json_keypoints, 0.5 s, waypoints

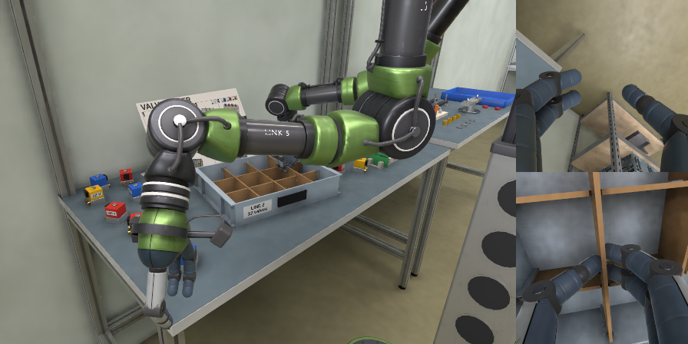R 524 -67 60, 3 14 -99, 21 97 14, 0, tips 0 -7 145, 12 8 146, -12 8 147. L 172 567 151, 0 0 -100, -64 76 0, 40, tips 0 29 145, 12 -28 146, -12 -28 146. Base. Camera -169 730 512, 66 -63 -41, -69 -72 1
{"right": {"points": [521.2, -83.6, 179.1, 522.3, -76.8, 58.9, 526.6, -57.5, 61.7], "thumb": [0.0, -6.8, 144.6], "index": [11.5, 8.0, 146.2], "middle": [-11.5, 7.7, 146.5]}, "left": {"points": [172.0, 566.7, 271.2, 152.9, 589.7, 151.3, 191.3, 544.1, 151.2], "thumb": [0.0, 28.8, 145.1], "index": [11.5, -28.0, 146.5], "middle": [-11.5, -28.0, 146.5]}, "base": [0.0, 0.0, 0.000]}

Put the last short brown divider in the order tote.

{"right": {"points": [520.5, -83.7, 169.9, 521.8, -76.9, 49.7, 526.0, -57.6, 52.5], "thumb": [0.0, -4.3, 143.6], "index": [11.5, 5.5, 145.2], "middle": [-11.5, 5.2, 145.5]}, "left": {"points": [171.8, 566.5, 271.3, 152.7, 589.6, 151.3, 191.2, 543.9, 151.3], "index": [11.5, -28.3, 146.5], "middle": [-11.5, -28.3, 146.5]}, "base": [0.1, -0.1, 0.000]}
